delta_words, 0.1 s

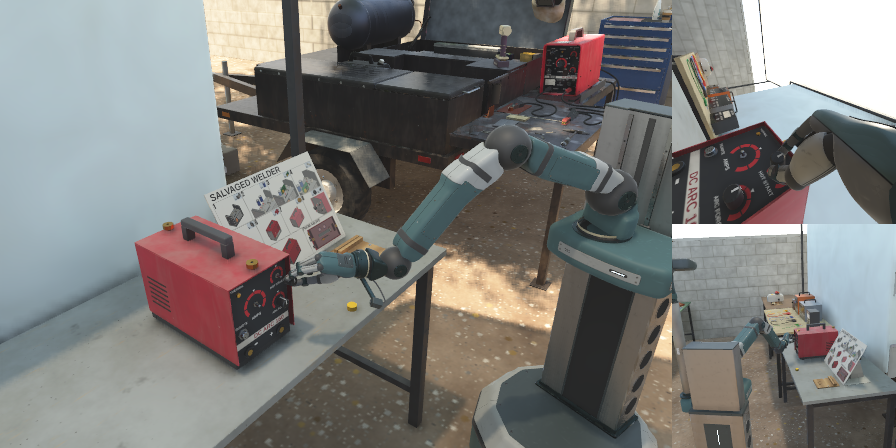R -106 628 959, -91 40 5, -37 -78 -50, 7, tips 15 31 124, 15 62 125, 6 45 63. Base. Camera 816, -1 46 89, 100 2 0

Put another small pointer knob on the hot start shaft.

R left 5 up 1 away 1 tipaway 0 close 7t501515495i502487495m500500500 B500500500
